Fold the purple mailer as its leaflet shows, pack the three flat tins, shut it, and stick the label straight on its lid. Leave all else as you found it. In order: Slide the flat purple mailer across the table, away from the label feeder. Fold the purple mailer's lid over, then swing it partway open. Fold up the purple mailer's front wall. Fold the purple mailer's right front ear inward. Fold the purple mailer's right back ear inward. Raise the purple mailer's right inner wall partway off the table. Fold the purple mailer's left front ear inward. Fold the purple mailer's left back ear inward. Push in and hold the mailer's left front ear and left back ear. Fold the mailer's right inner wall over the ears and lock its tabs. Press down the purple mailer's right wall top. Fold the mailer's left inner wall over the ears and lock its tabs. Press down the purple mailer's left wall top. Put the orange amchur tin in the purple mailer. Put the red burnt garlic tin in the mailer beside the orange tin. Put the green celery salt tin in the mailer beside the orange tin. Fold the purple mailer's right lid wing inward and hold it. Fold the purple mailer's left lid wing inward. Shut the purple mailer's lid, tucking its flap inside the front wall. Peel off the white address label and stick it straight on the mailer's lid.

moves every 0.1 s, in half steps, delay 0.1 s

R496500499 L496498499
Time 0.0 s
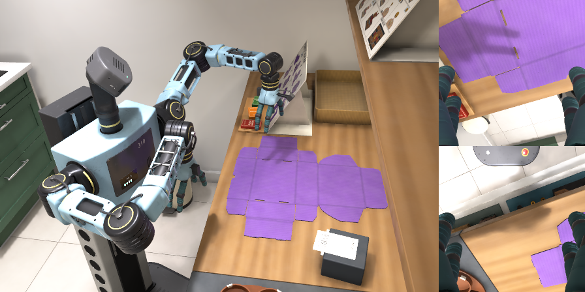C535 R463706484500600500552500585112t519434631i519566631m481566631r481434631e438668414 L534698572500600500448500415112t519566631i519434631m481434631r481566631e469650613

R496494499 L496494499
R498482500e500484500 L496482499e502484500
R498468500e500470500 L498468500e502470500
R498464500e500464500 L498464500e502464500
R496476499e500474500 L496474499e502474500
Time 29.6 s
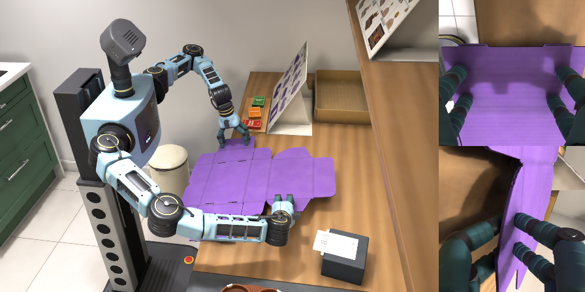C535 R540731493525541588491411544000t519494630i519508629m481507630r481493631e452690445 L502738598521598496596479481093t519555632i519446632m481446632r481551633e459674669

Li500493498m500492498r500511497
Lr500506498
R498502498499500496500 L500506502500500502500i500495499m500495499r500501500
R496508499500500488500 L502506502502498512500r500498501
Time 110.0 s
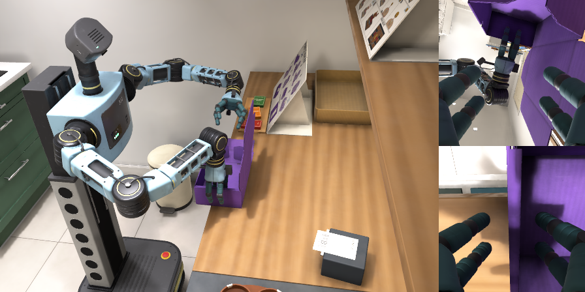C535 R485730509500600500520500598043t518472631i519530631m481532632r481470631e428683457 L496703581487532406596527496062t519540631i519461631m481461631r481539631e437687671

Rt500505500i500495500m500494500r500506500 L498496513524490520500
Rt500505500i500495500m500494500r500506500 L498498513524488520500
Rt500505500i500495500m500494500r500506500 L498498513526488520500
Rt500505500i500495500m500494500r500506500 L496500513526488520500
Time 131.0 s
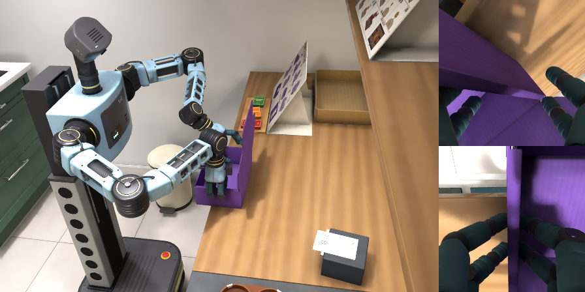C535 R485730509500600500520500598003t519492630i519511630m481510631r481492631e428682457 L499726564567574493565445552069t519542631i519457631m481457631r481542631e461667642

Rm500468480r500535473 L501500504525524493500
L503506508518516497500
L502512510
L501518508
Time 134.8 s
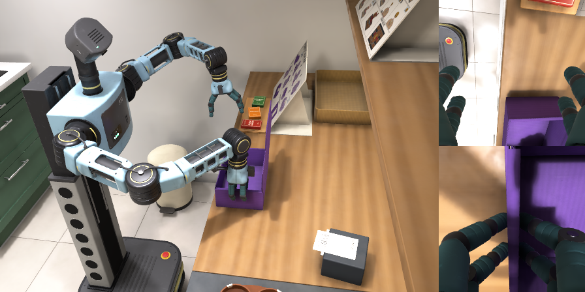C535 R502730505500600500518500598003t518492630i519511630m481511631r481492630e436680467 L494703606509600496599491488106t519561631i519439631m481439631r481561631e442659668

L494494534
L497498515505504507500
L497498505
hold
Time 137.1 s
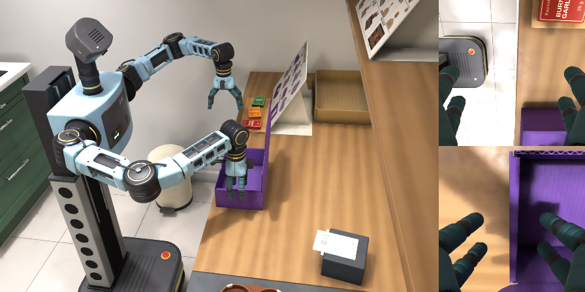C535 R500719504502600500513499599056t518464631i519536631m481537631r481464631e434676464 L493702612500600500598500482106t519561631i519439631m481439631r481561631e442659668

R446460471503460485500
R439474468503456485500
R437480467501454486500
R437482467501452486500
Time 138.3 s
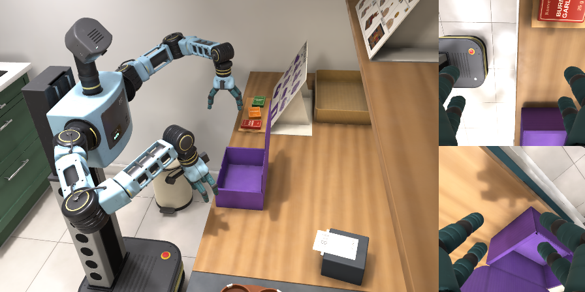C535 R473708490526595515441503581056t518464631i519536631m481537631r481464631e400675436 L493702612500600500598500482106t519561631i519439631m481439631r481561631e442659668

R439484468503454483500
R439484468503454485500
R441484468503454483500
R441484468503454483500
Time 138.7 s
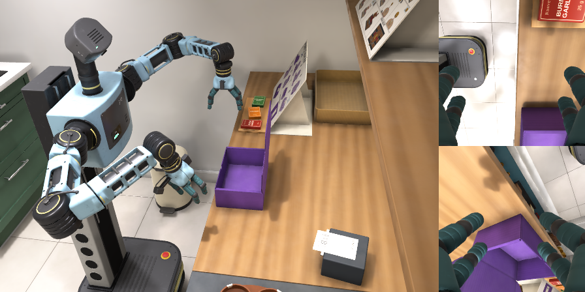C535 R464705485530592524423509563056t518464631i519536631m481537631r481464631e384673432 L493702612500600500598500482106t519561631i519439631m481439631r481561631e442659668

R444484470503456485500
R448486473502460487500
R462488481502470489500
R477492488501482494500
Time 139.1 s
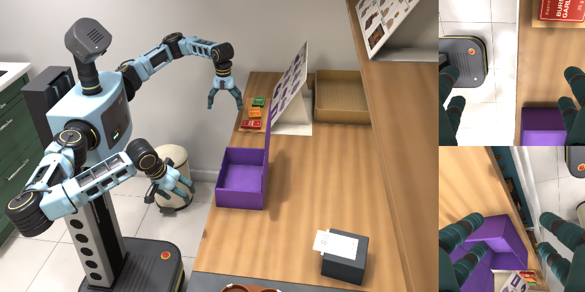C535 R456703480531590532412515545056t518464631i519536631m481537631r481464631e370669432 L493702612500600500598500482106t519561631i519439631m481439631r481561631e442659668

R489496496
hold
hold
hold
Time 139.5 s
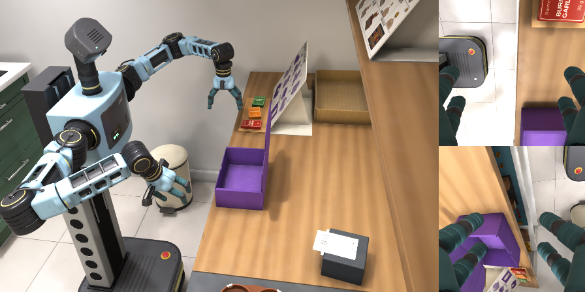C535 R455703480531589533410516542056t518464631i519536631m481537631r481464631e368669432 L493702612500600500598500482106t519561631i519439631m481439631r481561631e442659668

hold
hold
L498500502
R498498502 L496500503
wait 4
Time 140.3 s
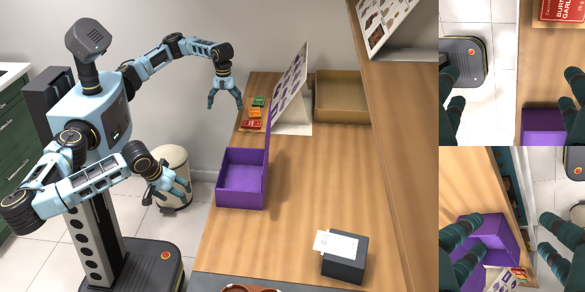C535 R455702480531589533410516542056t518464631i519536631m481537631r481464631e368669432 L493702612500600500598500482106t519561631i519439631m481439631r481561631e442659668

B505500500
B516500499
B529499499
B537499499
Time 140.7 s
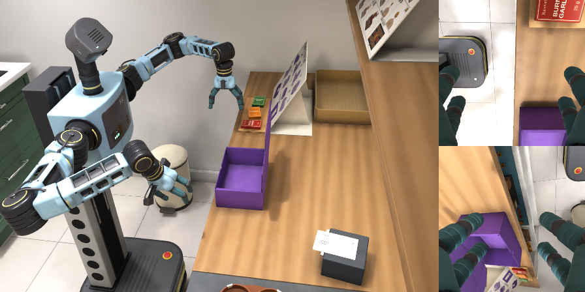C535 R459702479532589533411516542056t518464631i519536631m481537631r481464631e374669431 L497702611501600500598499482106t519561631i519439631m481439631r481561631e448659666

R508504499 B537499499
B528500499
B514500499
hold
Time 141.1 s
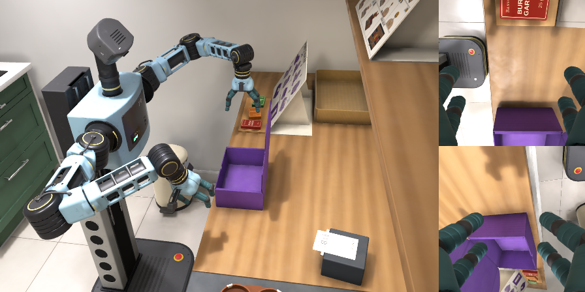C535 R473703476530589533410515542056t518464631i519536631m481537631r481464631e385669429 L512703607499600500598501482106t519561631i519439631m481439631r481561631e459659664

hold
hold
hold
hold
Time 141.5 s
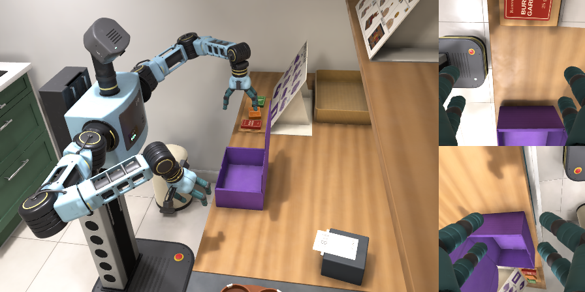C535 R471702476531589533411516542056t518464631i519536631m481537631r481464631e385669429 L510702608500600500598500482106t519561631i519439631m481439631r481561631e459659664

hold
hold
hold
hold
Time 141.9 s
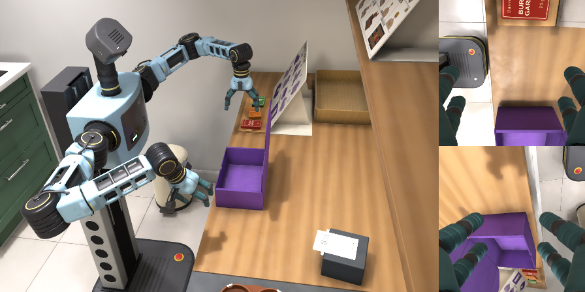C535 R471702476531589533411516542056t518464631i519536631m481537631r481464631e384669429 L510702608500600500598500482106t519561631i519439631m481439631r481561631e459659664

hold
L506506519500498500500t500495500i500506500m500505500r500494500
L512514541500496500500t500489500i500512500m500511500r500488500
L520524572500492500500t500489500m500511500r500488500
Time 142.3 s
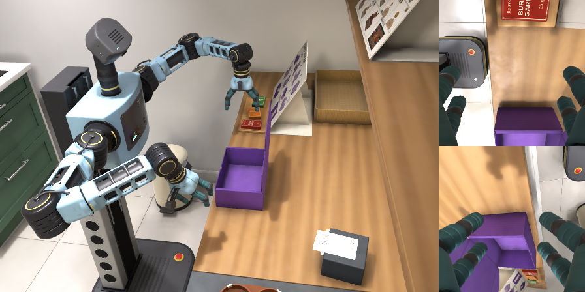C535 R471703476531589533411516542056t518464631i519536631m481537631r481464631e385669429 L511703610500600500598500482097t519557632i519443631m481443632r481557631e458660665

L528534592500490500500t500489500i500511500m500511500r500489500
L533542610500486500500t500497500i500501500m500502500r500499500
L537544619500486500500t500494501i500511501m500510501r500489501
L538546623502486500500t500497500i500504500m500503500r500496500
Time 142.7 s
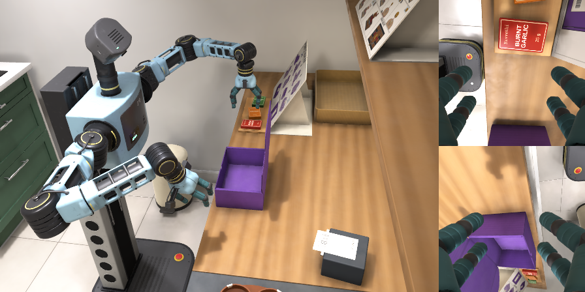C535 R471702476531589533411516542056t518464631i519536631m481537631r481464631e385669429 L516709626499600499599500489080t519548632i519452632m481451632r481548631e454664669

L538544623502486500500
L536544617502486498500t500498499i500501499m500502499r500499499
L535540609502486498500t500494499i500511499m500511499r500489499
L527534589502490498500t500485499i500525497m500525497r500474497
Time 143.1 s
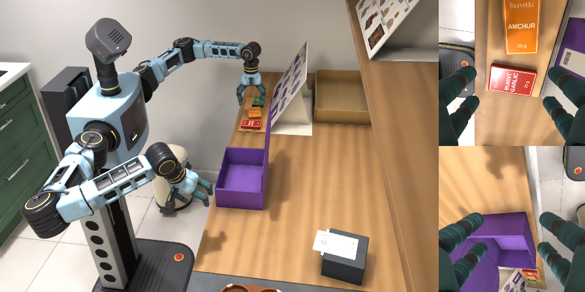C535 R471702476531589533411516542056t518464631i519536631m481537631r481464631e385669429 L522716645499600499600501497069t519543631i519458631m481457631r481542631e451667671

L520524565502492498500t500501500i500499500m500499500r500501500
L509514539t500504500m500493500
hold
hold
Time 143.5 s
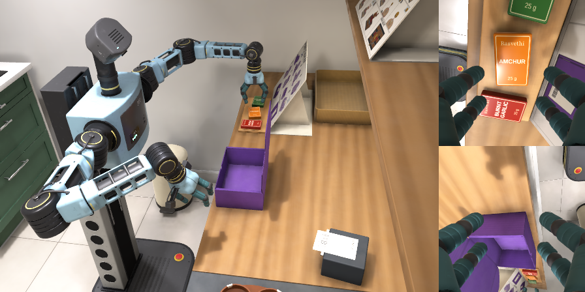C535 R471702476531589533411516542056t518464631i519536631m481537631r481464631e385669429 L525720653500600499600500500066t519542631i519460631m481459631r481540631e451667672

hold
Lt500501500
hold
L498508500
L500524500500502500500
L500544502
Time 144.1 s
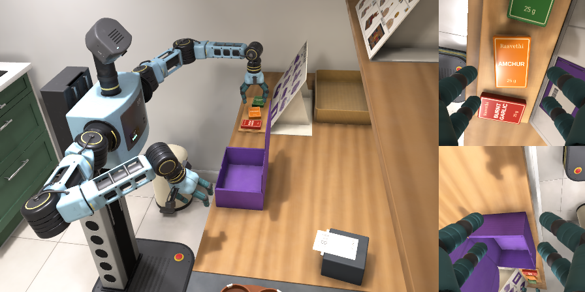C535 R471702476531589533411516542056t518464631i519536631m481537631r481464631e385669429 L525720654500600500600500500070t519543631i519457631m481457631r481543631e451668672

L500562502500504500500e504508497
L499566504e506506497
L498562502
L498550502
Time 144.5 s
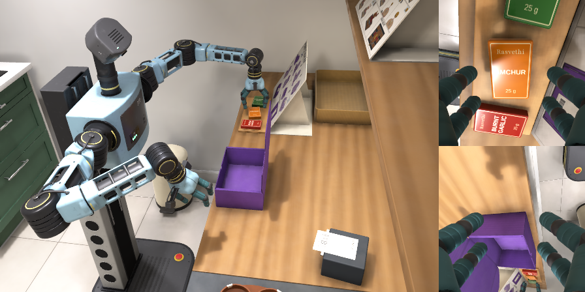C535 R471702476531589533411516542056t518464631i519536631m481537631r481464631e385669429 L526730654500600500600500498070t519543631i519457631m481457631r481543631e451669671

L498542500
L498530500
hold
hold
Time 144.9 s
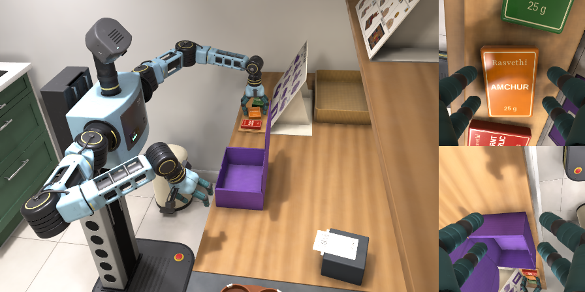C535 R471702476531589533411516542056t518464631i519536631m481537631r481464631e385669429 L526737654500600500600500498070t519543631i519457631m481457631r481543631e452670671

hold
hold
L498498498t500494500i500506500m500506500r500494500
Lt500488500i500512500m500512500r500488500
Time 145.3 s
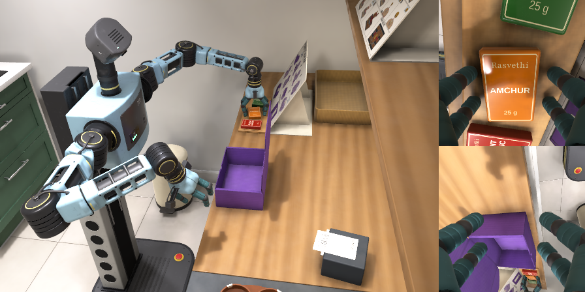C535 R471702476531589533411516542056t518464631i519536631m481537631r481464631e385669429 L526737654500600500600500498069t519543631i519457631m481457631r481543631e452670671

Lt500488500m500512500r500488500
Lt500488500i500512500m500512500r500488500
Lt500499500i500501500m500501500r500495500
Lt500497499i500506499m500506499r500495499
Lt500494499i500512498m500512498r500490498
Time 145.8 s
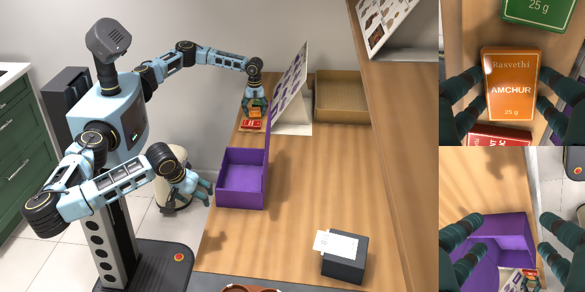C535 R471702476531589533411516542056t518464631i519536631m481537631r481464631e385669429 L526737654500600500600500498053t519534631i519465631m481465631r481534631e452670671

Lt500491498i500516497m500516497r500487497
hold
Lm500514498r500487498
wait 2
L498494500
L498478500
L497456496
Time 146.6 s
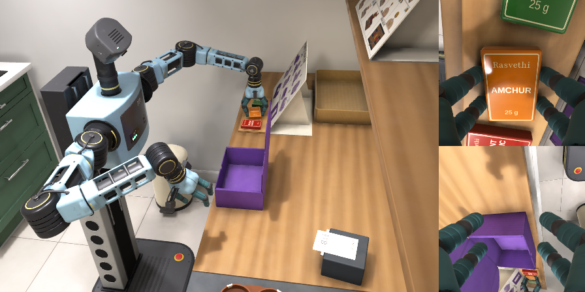C535 R471702476531589533411516542056t518464631i519536631m481537631r481464631e385669429 L526737654500600500600500498051t519533631i519466631m481466631r481533631e451670671

L495432485500492500500
L494416467500482500500
L490418445500470500500
L488430427500462502500
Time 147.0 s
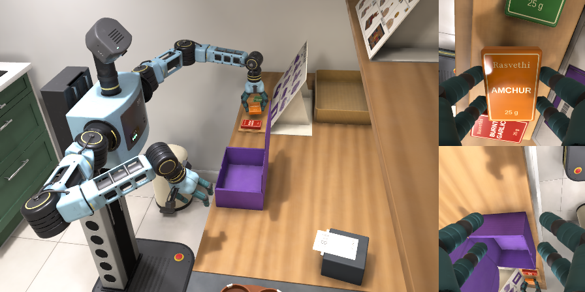C535 R471702476531589533411516542056t518464631i519536631m481537631r481464631e385669429 L525727651500600500600500504051t519533631i519466631m481466631r481533631e451668671

L486444415500456502500
L487450411500452502500
L485458411500452500500
L483462412500452500500e527480479
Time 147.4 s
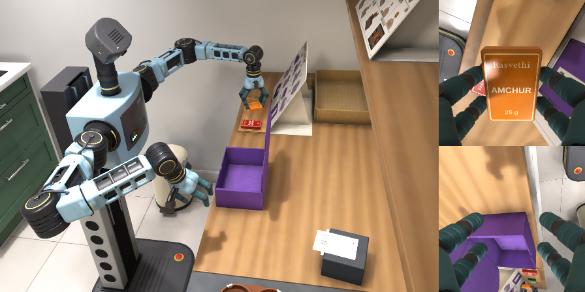C535 R471703476531589533411516542056t518464631i519536631m481537631r481464631e385669429 L523717638500600500596500528051t519533631i519466631m481466631r481533631e454666669

L483468412498452500500e528478476
L485474411498452500500
L485482411498450500500
L485488411498450500500
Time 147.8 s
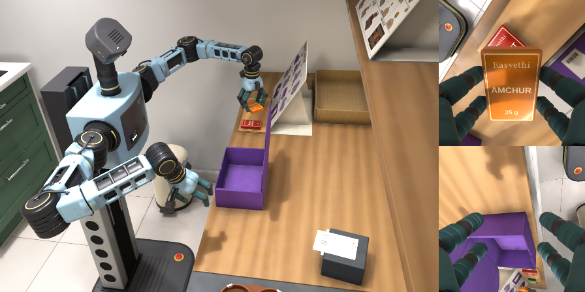C535 R471702476531589533411516542056t518464631i519536631m481537631r481464631e385669429 L521712624500600500585500552051t519533631i519466631m481466631r481533631e458663666

L485492411498452500500
L483496412498452500500
L483496412500452500500
L485498411500452500500
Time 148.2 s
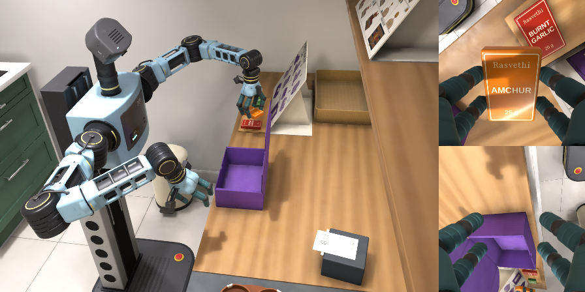C535 R471703476531589533411516542056t518464631i519536631m481537631r481464631e385669429 L519711609500600500568500574051t519533631i519466631m481466631r481533631e463661660

L485498411500452500500
L485498411498452500500
L485498409498452500500e535484449
L484498405498452500500e534484445
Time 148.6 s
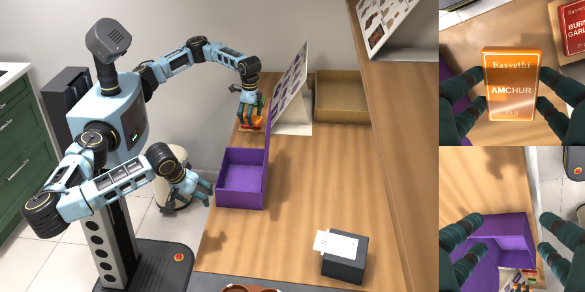C535 R471703476531589533411516542056t518464631i519536631m481537631r481464631e385669429 L517711595500600501545500589051t519533631i519466631m481466631r481533631e469659653

L482498395498454500500e538482432
L478500382498460500500e540484421
L476500370498472500500
L474500364500484500500
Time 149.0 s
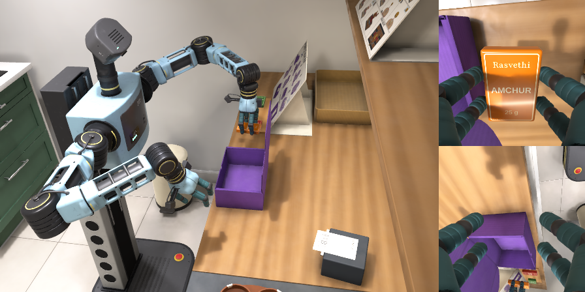C535 R471702476531589533411516542056t518464631i519536631m481537631r481464631e385669429 L515711577500600500522500598051t519533631i519466631m481466631r481533631e476656641

L474502362
L474502362
L474506362498500498500
L473514369
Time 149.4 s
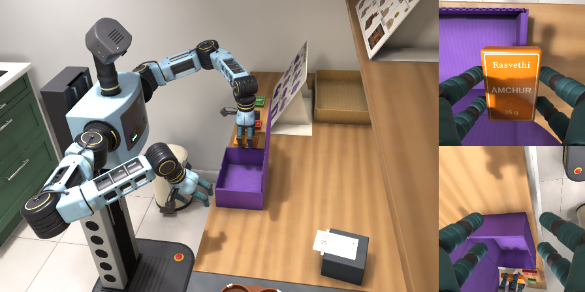C535 R471703476531589533411516542056t518464631i519536631m481537631r481464631e385669429 L511712555499600501517499599051t519533631i519466631m481466631r481533631e481655623

L478542394
L484572424
L492596459
L495608485
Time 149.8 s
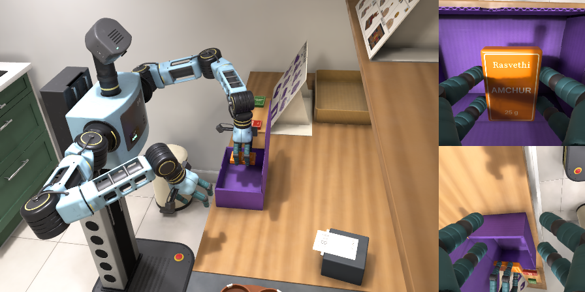C535 R471703476531589533411516542056t518464631i519536631m481537631r481464631e385669429 L507719538499600501517499599051t519533631i519466631m481466631r481533631e482660609

L498598498
L498582502
L498562502
L498546502
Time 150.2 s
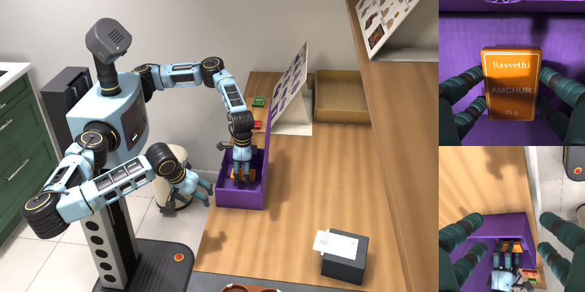C535 R471703476531589533411516542056t518464631i519536631m481537631r481464631e384669429 L507735536500600500517500599051t519533631i519466631m481466631r481533631e483666608

L499528504
L499514504
L499504504
hold
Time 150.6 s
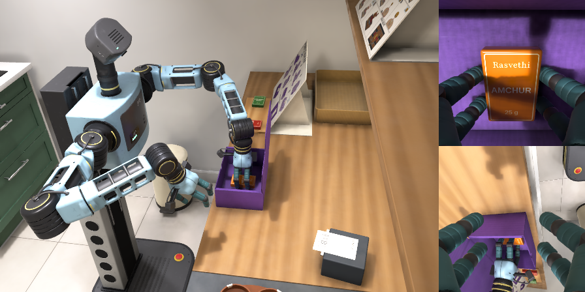C535 R471703476531589533411516542056t518464631i519536631m481537631r481464631e384669429 L507739536500600500517500598051t519533631i519466631m481466631r481533631e483668608

hold
hold
hold
R499498504
L499498504
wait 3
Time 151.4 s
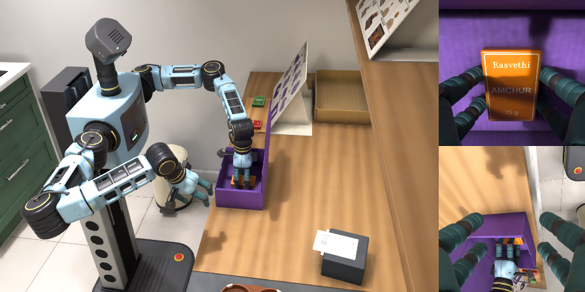C535 R471703476531589533411516542056t518464631i519536631m481537631r481464631e385669429 L507739537500600500517500598051t519533631i519466631m481466631r481533631e483668608

Lt500494499i500511498m500510498r500490498
Lt500498500i500504500m500504500r500497500
Lt500501500i500499500m500499500r500501500
L498498502t500503500i500497500m500497500r500503500
Lt500505500i500495500m500495500r500505500
Lt500510500i500490500m500490500r500510500
Lt500508500i500493500m500492500r500508500
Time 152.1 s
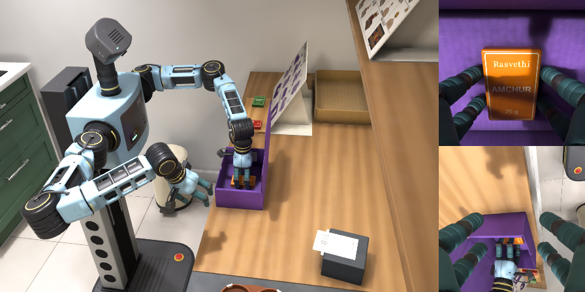C535 R471703476531589533411516542056t518464631i519536631m481537631r481464631e385669429 L507739537500600500517500598065t519541631i519459631m481459631r481540631e483668608

Lt500505500m500495500r500505500
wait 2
L498496502
L498484502
L498466502
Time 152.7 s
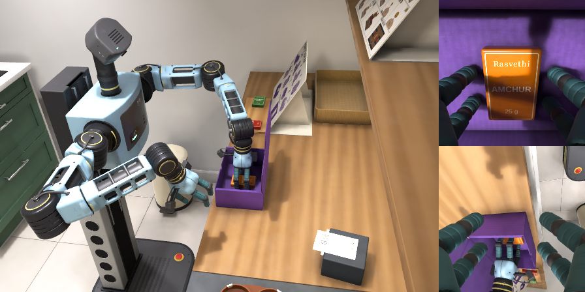C535 R471703476531589533411516542056t518464631i519536631m481537631r481464631e385669429 L507739537500600500517500598071t519544631i519457631m481457631r481543631e483668608

L498436502
L498408502
L499386506
L501378518
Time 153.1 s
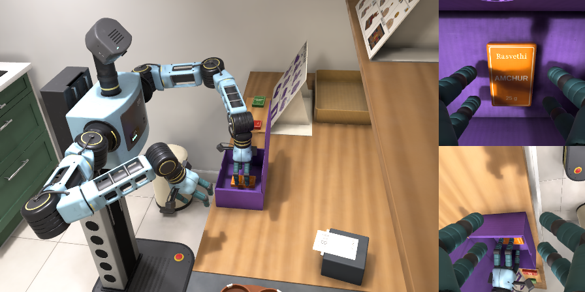C535 R471703476531589533411516542056t518464631i519536631m481537631r481464631e385669429 L508729537500600500517500598071t519544631i519457631m481457631r481543631e483662609

L508398551
L513426589
L519458621
L522478638e481488614
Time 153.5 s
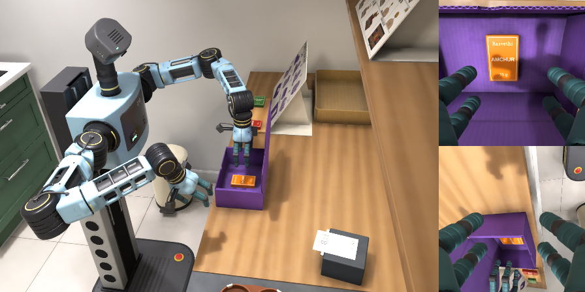C535 R471703476531589533411516542056t518464631i519536631m481537631r481464631e385669429 L509713545501600500517500598071t519544631i519457631m481457631r481543631e481656620

L523490644
L521496645500502502500
L520500639502512502500
L519504631502526502500
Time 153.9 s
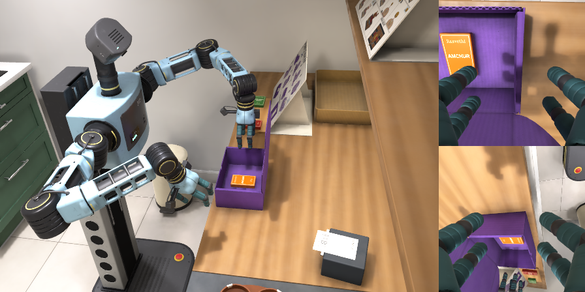C535 R471702476531589533411516542056t518464631i519536631m481537631r481464631e385669429 L513711567500600499518501598071t519544631i519457631m481457631r481543631e477656638

L515506613502538502500
L512508593502544500500
L508510576502548500500
L506510564502550500500
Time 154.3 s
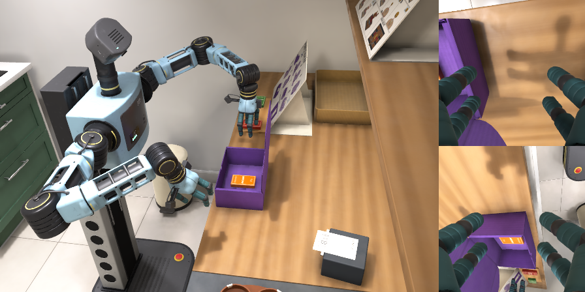C535 R471702476531589533411516542056t518464631i519536631m481537631r481464631e385669429 L516712585500600499537501593071t519544631i519457631m481457631r481543631e472658650

L505508558500550500500
L504508556500550500500
L504508556500548500500
L504508554502548500500
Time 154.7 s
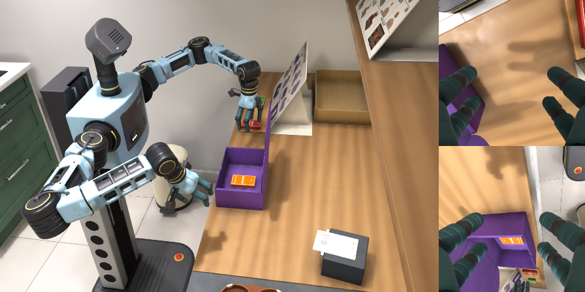C535 R471702476531589533411516542056t518464631i519536631m481537631r481464631e385669429 L517713594500600499562501579071t519544631i519457631m481457631r481543631e468661655

L504508554502548500500
L504508554502550500500
L504510554500550500500
L504508554500550500500
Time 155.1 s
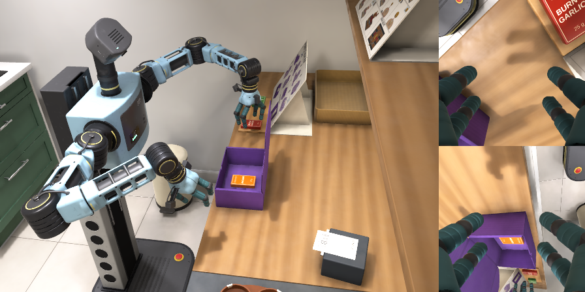C535 R471702476531589533411516542056t518464631i519536631m481537631r481464631e385669429 L518715603500600500581500559071t519544631i519457631m481457631r481543631e465662659

L504508554500548500500
L504508554500548500500
L502508555500548500500e479504520
L502508555500550500500e481502518
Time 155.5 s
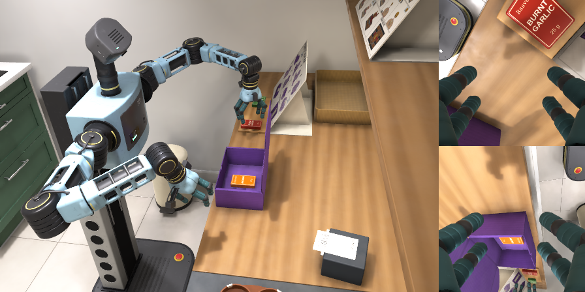C535 R471702476531589533411516542056t518464631i519536631m481537631r481464631e385669429 L519716612499600499594501535071t519544631i519457631m481457631r481543631e461664663

L504508554502550498500
L504508554502550498500
L504508554500550498500
L504508554500548500500
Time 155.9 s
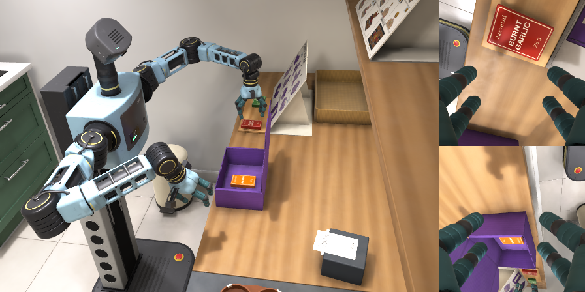C535 R471702476531589533411516542056t518464631i519536631m481537631r481464631e385669429 L520718620500600500600500507071t519544631i519457631m481457631r481543631e457665667

L503508550500546500500
L504506544502542500500
L502504530502528500500
hold
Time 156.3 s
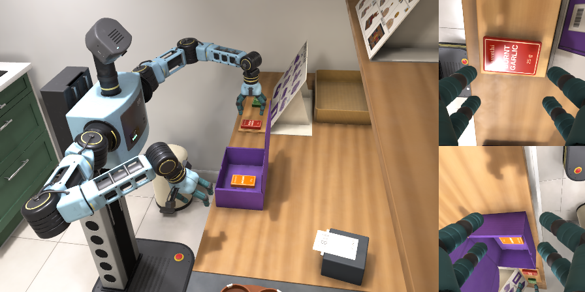C535 R471702476531589533411516542056t518464631i519536631m481537631r481464631e385669429 L521719628500600500598500482071t519544631i519457631m481457631r481543631e455666669

L499500506500506500500
hold
hold
hold
